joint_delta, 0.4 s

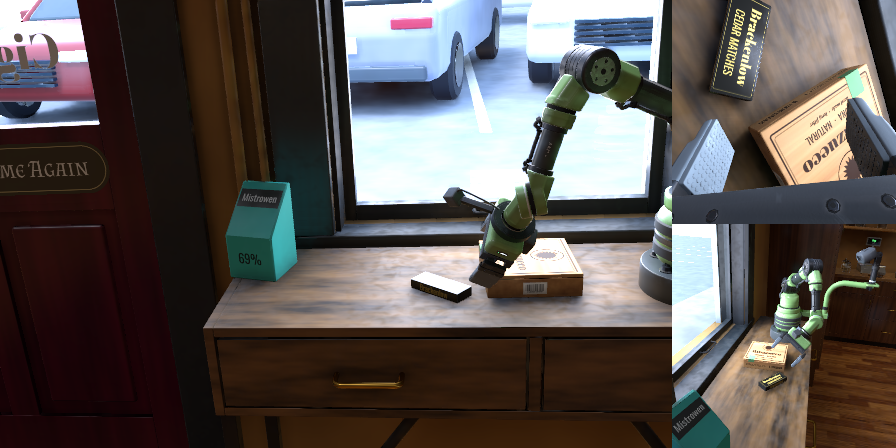R joints -25 57 103 122 -52 111, 348 31 82, 32 -59 -74, -23 -81 54, 94. Camera 424 1207 575, 14 -93 -34, -99 -13 -7

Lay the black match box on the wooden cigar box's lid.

R616503388559674471500
